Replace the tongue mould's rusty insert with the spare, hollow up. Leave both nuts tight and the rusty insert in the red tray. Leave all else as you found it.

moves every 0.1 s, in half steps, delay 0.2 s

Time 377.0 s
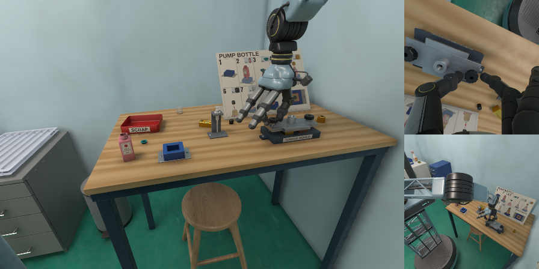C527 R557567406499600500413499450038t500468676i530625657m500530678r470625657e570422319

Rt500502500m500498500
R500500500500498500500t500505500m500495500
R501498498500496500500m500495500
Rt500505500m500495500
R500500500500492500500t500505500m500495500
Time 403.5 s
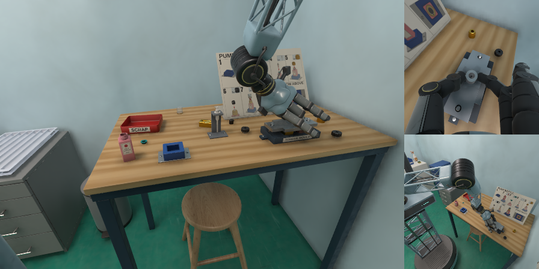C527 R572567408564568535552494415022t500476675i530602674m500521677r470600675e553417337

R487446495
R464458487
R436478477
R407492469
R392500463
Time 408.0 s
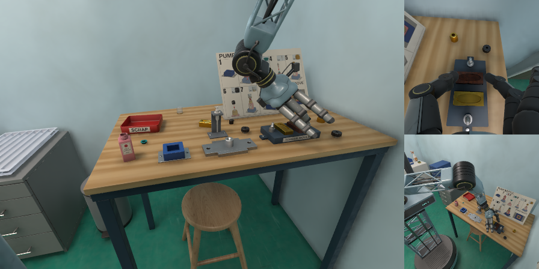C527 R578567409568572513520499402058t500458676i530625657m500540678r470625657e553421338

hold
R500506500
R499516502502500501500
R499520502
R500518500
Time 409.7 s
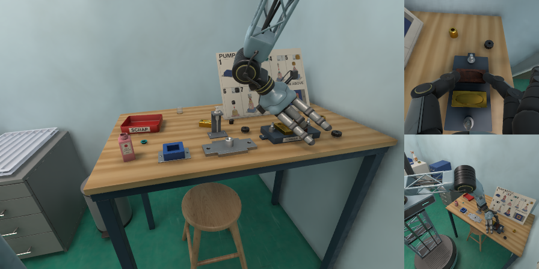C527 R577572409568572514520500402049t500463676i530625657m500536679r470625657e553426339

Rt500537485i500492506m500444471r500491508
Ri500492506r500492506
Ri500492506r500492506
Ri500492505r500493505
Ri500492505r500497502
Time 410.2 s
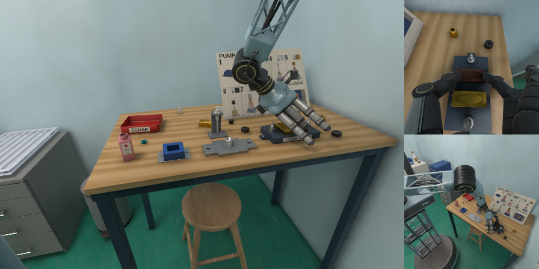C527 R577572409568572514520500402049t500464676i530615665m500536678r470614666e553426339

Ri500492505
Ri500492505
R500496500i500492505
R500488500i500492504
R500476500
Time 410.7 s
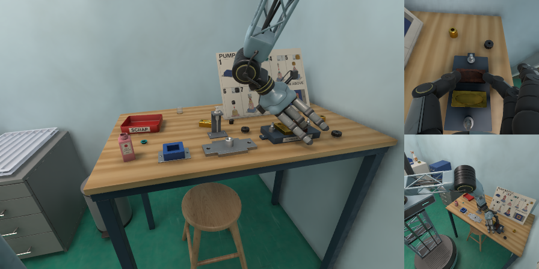C527 R577572409568572514520500402049t500464676i530603672m500536678r470605672e553426339

R500460500
R491440496501496498500i500497501
R476426490500492500500
R448430480500484500500
R417448470500476500500
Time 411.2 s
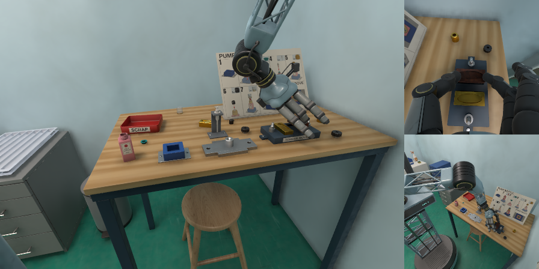C527 R576563409568572515522500402049t500464676i530595676m500536678r470605672e553415337

R395474460500470500500
R385490458500466500500
R381498457498464499500
R381500457498462499500
R381500459500462500500
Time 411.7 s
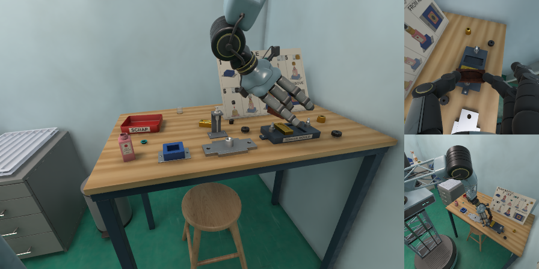C527 R551553400561572533547501412049t500464676i530594676m500536678r470605672e549403336

R380500465500462500500
R379500473500462500500
R376500485500462500500
R378500496500460500500
R380498508500458500500
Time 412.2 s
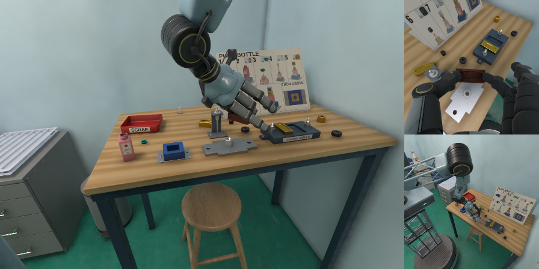C527 R517554392546572552575500434049t500464676i530594676m500536678r470605672e542405342

R380498521499458502500
R383498531499458502500
R388498544502460501500
R391498554502460501500
R397498565499460502500e449492524
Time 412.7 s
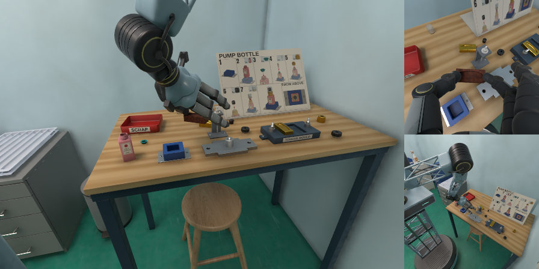C527 R484554397522572566595500468049t500464676i530594676m500536678r470605672e530407352

R401496571499462502500
R405496577500464500500
R407496578502464501500
R408496579501462503500
R408496579499462502500
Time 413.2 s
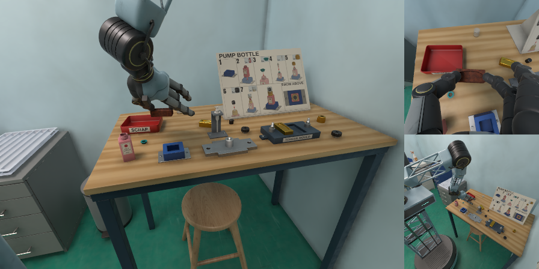C527 R455554416498572569600499504049t500464676i530594676m500536678r470605672e516406358

R422508567500468500500
R440528551502476501500
R465540531501486503500
R488538514
R498524504
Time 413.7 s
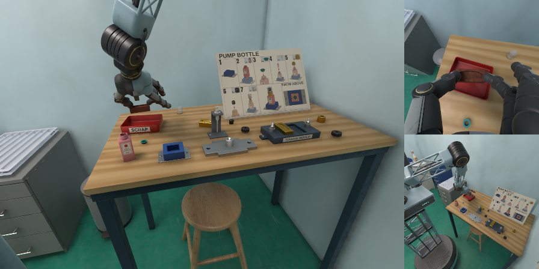C527 R433559433478572566595500532049t500464676i530594676m500536678r470605672e507413364

R500508500500500500500
hold
hold
R503498499502500501500
hold
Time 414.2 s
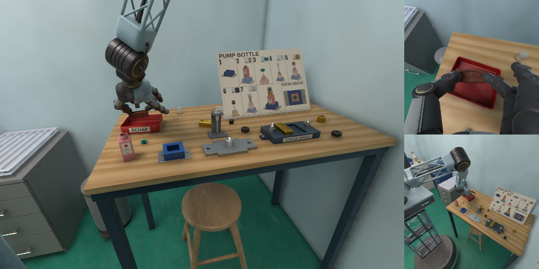C527 R432563434477572565594500533049t500464676i530594676m500536678r470605672e507417365

R503502497t500534487m500448475r500502498
R512512498t500528490m500455481
R518526499t500525492m500460484e506522502
R513540499t500522493m500464486e507536505
R503544497t500520494m500467488
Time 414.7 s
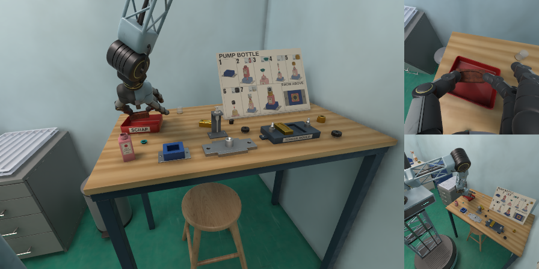C527 R434566434477572566594500533049t500464676i530594676m500536678r470602674e509420365

R501534498t500519494m500469489
R501524498t500518495i500501500m500470490r500506497
R500510500t500510497i500511495m500480494r500515490
R501504498499502502500t500499499i500520489m500497498r500519486
Rt500492500i500519489m500506500r500513490
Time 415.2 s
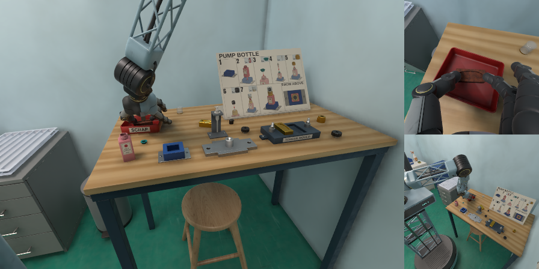C527 R435575434477571566594500533049t500463676i530595676m500536678r470604673e510428366

Rt500491500i500516489m500508500
Rt500491501i500513490m500509501r500506495
Rt500492501i500510492m500507501r500505496
Rm500502500r500506495
Rm500499500r500505496
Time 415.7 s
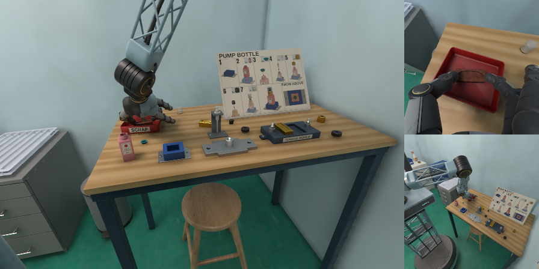C527 R435575434477571566595501533064t500456676i530621660m500543678r470617664e511429366

Rr500505496
R500498500r500505496
R500486500500502500500t500501500r500503497
R503468499499504502500t500499500m500499500
R509464499495514502500t500504500m500497500
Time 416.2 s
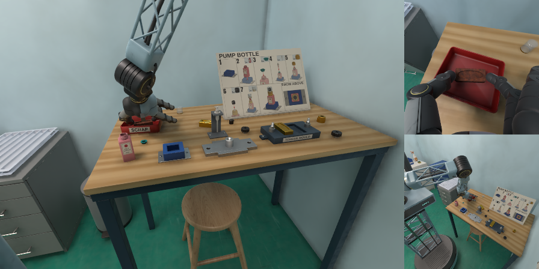C527 R435575434477572566595501532068t500452676i530624658m500543678r470623659e510428366

R516474498491528505500t500505500r500501499
R522484500485544509500m500497500
R530492500481558514500t500501499
R536494502479564515500t500506499i500499500m500490498r500498502
R538496503479564513500t500502500i500501499m500499500r500501500e454466507
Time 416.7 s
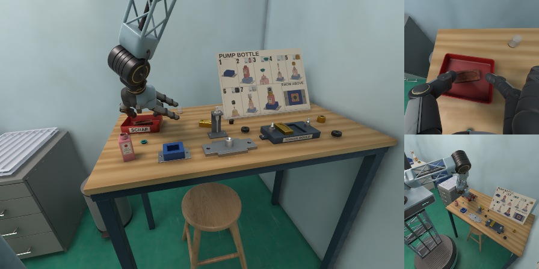C527 R440568434489576564599509506061t500456676i530624658m500540678r470624657e507419365

R538496503479564513500t500502500i500503497m500501500e448462506
R535494504479564513500i500503497e471478503
R536494502478566512500i500504496e514506497
R542496504477568514500i500504496e528518496
R543498505479570515500m500501500e525520497
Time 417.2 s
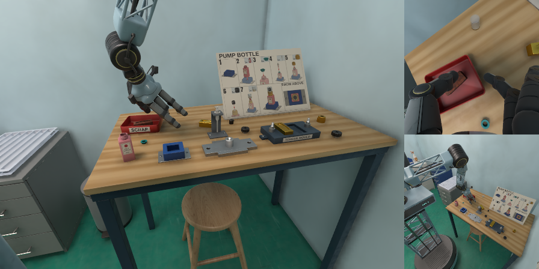C527 R450567435512587547582518446057t500458676i530621660m500538678r470624658e502415366

R542496504482572516500
R544496503483574515500
R549498503486574514500
R546498504488572514500
R547498502490574513500
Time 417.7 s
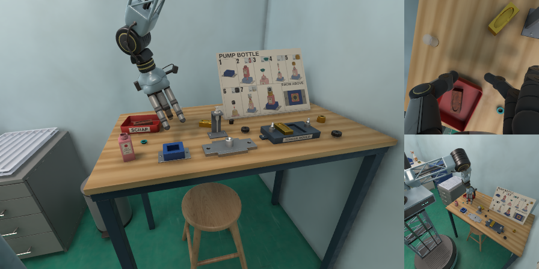C527 R462567435521596518526512404058t500458676i530622660m500539678r470624658e510421365

R547498502494574510500
R549496501496574509500
R548496500498574510500
R548498500499574508500
R548498500500574504500
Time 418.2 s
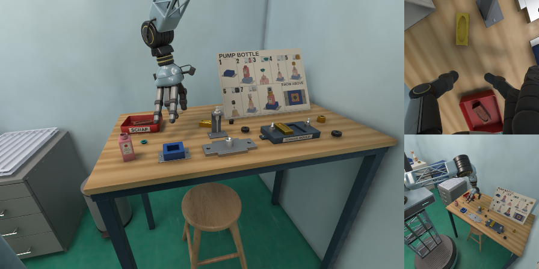C527 R475566435515599498455505411058t500458676i530622660m500539678r470624658e519426362

R548498500501576503500
R548496500503576503500
R548496500503574503500
R548496500504574502500
R546498500504574502500
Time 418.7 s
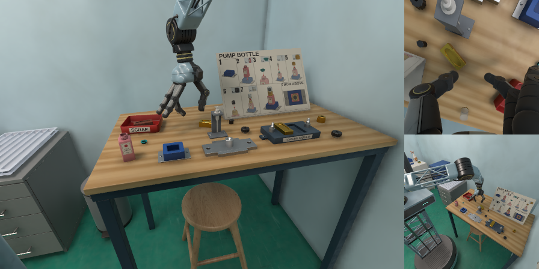C527 R488566436505599492407502463058t500458676i530622660m500539678r470624658e527427358

R544498499501570503500
R536500498501556503500
R527508498502540501500
R514520497502524501500
R504524500500512500500
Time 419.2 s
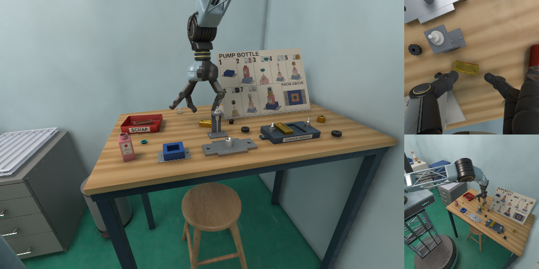C527 R499566436498600492403500525058t500458676i530622660m500539678r470624658e532425355

R502516501
hold
hold
R502508494502498501500
R503518493
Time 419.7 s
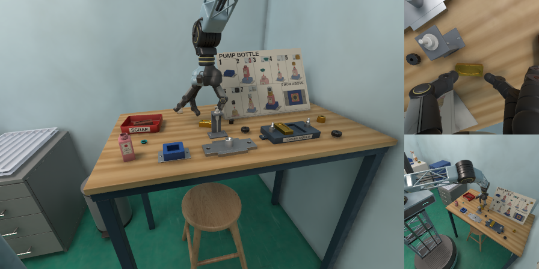C527 R500570436498600493406500533058t500458676i530622660m500539678r470624658e532428355

R502522494
R501518498
R498516499
R500512500
R500506500
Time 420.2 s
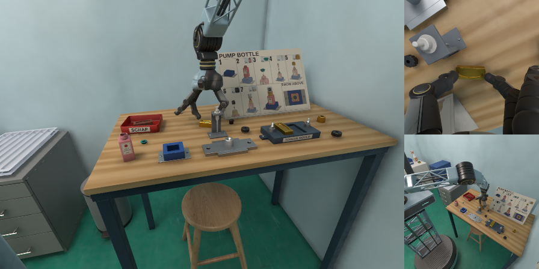C527 R501574435497600493405500532058t500458676i530622660m500539678r470624658e532431356

hold
hold
Rt500501500i500503497m500498500
Rt500505500m500495500
Rt500508500m500492500
Rm500494500
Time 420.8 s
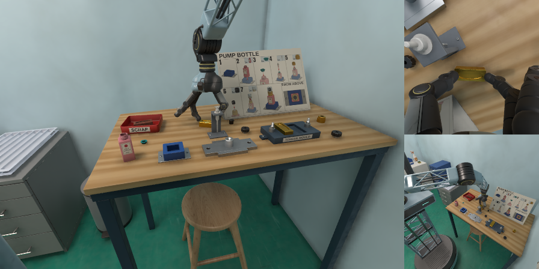C527 R501575435498600493405500532056t500459676i530621660m500538678r470624658e532432356

Rt500514497i500502498m500478494r500499501
Rt500528491i500499501m500458483r500495504
Rt500539484i500495504m500444471r500492507
Ri500493505r500492507
Ri500492506r500492506
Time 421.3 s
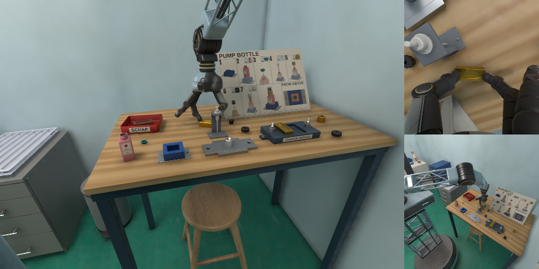C527 R501575435497600493405500532049t500463676i530619662m500535678r470621661e532432356

Ri500492506r500492506
Rt500538484i500492505r500495504
R501500498i500495503r500498501e494496504
R501486498
R501462498i500496502r500499501
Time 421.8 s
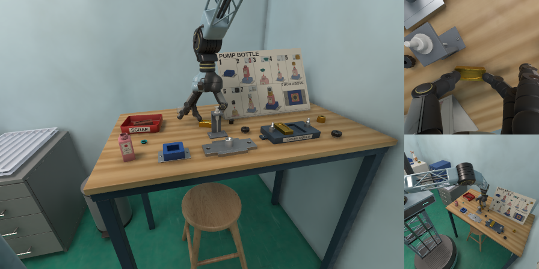C527 R501575435497600493405499532049t500463676i530606671m500535678r470608670e532431356

R502426501i500495503r500496502
R504398500500498500500
R520388500500486500500i500496502r500498501
R539394499498472499500i500498501r500496502
R568422498498454499500e547478461
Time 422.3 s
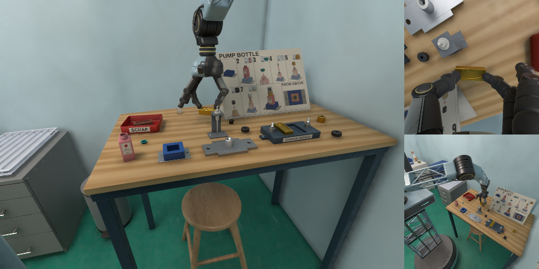C527 R503555435498600494404500528049t500463676i530601674m500535678r470604672e535417351

R591452499500438500500i500498501r500496502e555504462
R604478496500430500500r500496502
R601490497500430500500
R596496493500430500500
R598498485500430500500i500499500r500498501
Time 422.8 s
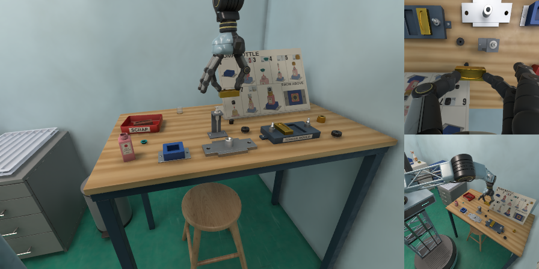C527 R526544434502600493404500472049t500463676i530599675m500535678r470599675e548416341

R598500478501430498500
R595496470501428498500
R592496461501426498500i500498501r500498500
R593498454501428498500
R590498447500430500500
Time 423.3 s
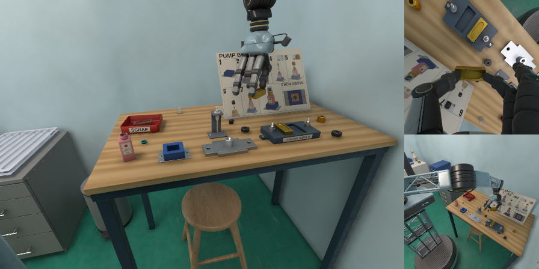C527 R553544428506600496444500417049t500463676i530597675m500535678r470597676e561419329

R587502443500430500500i500498500r500499501
R585520442501430498500
R579542446501434498500
R557566461500452500500
R531578478500472500500
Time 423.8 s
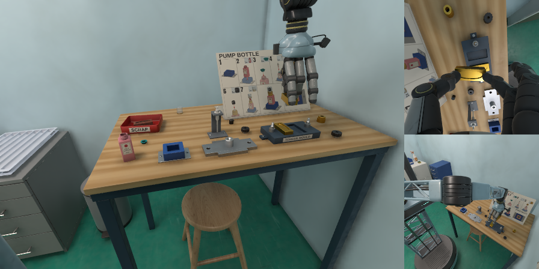C527 R577549413508600501507501400049t500463676i530594676m500535678r470595676e575423311

R510568491500488500500
R502544496
R498518499
R500504500
R500496500
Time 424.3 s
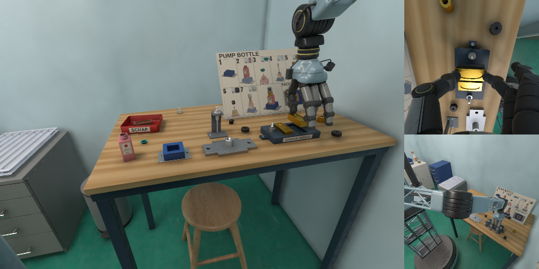C527 R581565410507600502520500402049t500463676i530594676m500535678r470595677e577434311

hold
R498498499t500536486m500446473
R499512497t500532488m500451477
R497524497498502499500t500529490m500454480
R497526497t500527491m500457482
